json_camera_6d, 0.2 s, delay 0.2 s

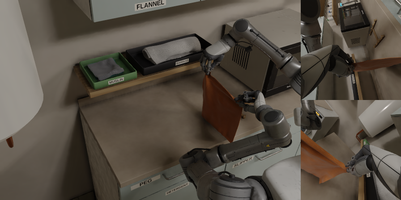R 259 -134 1397, -21 69 70, -89 17 -43, 0, tips 18 48 134, 27 54 136, 7 52 137, -12 51 132. L 358 7 1262, -68 -8 73, -60 64 -49, 0, tips 20 -55 130, 26 -63 137, 6 -52 133, -11 -46 60. Base. Camera 996, -1 -80 -61
{"right": {"position": [0.259, -0.134, 1.397], "rotation": [0.413, 0.708, -0.573, -0.887, 0.170, -0.429], "gripper": 0.000, "thumb": [0.018, 0.048, 0.134], "index": [0.027, 0.054, 0.136], "middle": [0.007, 0.052, 0.137], "ring": [-0.012, 0.051, 0.132]}, "left": {"position": [0.358, 0.007, 1.262], "rotation": [0.423, 0.766, 0.485, -0.595, 0.638, -0.489], "gripper": 0.000, "thumb": [0.020, -0.055, 0.130], "index": [0.026, -0.063, 0.137], "middle": [0.006, -0.052, 0.133], "ring": [-0.011, -0.046, 0.060]}, "base": [0.000, 0.000, 0.000]}

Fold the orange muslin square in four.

{"right": {"position": [0.280, -0.128, 1.415], "rotation": [0.411, 0.718, -0.562, -0.885, 0.166, -0.436], "gripper": 0.000, "thumb": [0.023, 0.084, 0.113], "index": [0.018, 0.029, 0.123], "middle": [0.005, 0.039, 0.128], "ring": [-0.012, 0.052, 0.132]}, "left": {"position": [0.379, 0.013, 1.279], "rotation": [0.410, 0.783, 0.468, -0.619, 0.616, -0.487], "gripper": 0.000, "thumb": [0.023, -0.081, 0.114], "index": [0.021, -0.038, 0.126], "middle": [0.005, -0.040, 0.125], "ring": [-0.011, -0.046, 0.060]}, "base": [0.000, 0.000, 0.000]}
